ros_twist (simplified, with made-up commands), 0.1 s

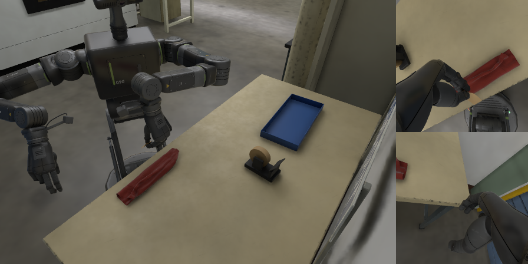R 457 -329 893, 0 0 -100, 100 -1 0, 68, tips 15 5 124, 24 88 126, 6 88 125, -10 40 66, -22 39 59. L 471 -9 967, -44 -26 -86, -74 -44 51, 0, tips 15 -40 125, 24 -52 126, 8 -50 127, -10 -42 57, -22 -41 52. Base. Camera 1167 -101 1592, -71 28 -64, 36 93 0

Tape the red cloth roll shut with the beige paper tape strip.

right_twist: {linear: {x: 0.000, y: -0.003, z: -0.001}, angular: {x: 0.00, y: 0.00, z: 0.00}}
right_gripper: {position: 0.068}
right_thumb: {thumb_x: 0.000, thumb_y: 0.000, thumb_z: 0.000}
right_index: {index_x: 0.000, index_y: 0.000, index_z: 0.000}
right_middle: {middle_x: 0.000, middle_y: 0.000, middle_z: 0.000}
right_ring: {ring_x: 0.000, ring_y: 0.000, ring_z: 0.000}
right_little: {little_x: 0.000, little_y: 0.000, little_z: 0.000}
left_twist: {linear: {x: -0.014, y: -0.033, z: -0.162}, angular: {x: -0.02, y: 0.03, z: 0.02}}
left_gripper: {position: 0.000}
left_thumb: {thumb_x: 0.000, thumb_y: 0.000, thumb_z: 0.000}
left_index: {index_x: 0.000, index_y: 0.000, index_z: 0.000}
left_middle: {middle_x: 0.000, middle_y: 0.000, middle_z: 0.000}
left_ring: {ring_x: 0.000, ring_y: 0.000, ring_z: 0.000}
left_little: {little_x: 0.000, little_y: 0.000, little_z: 0.000}
cmd_vel: {linear: {x: 0.000, y: 0.000}, angular: {z: 0.00}}
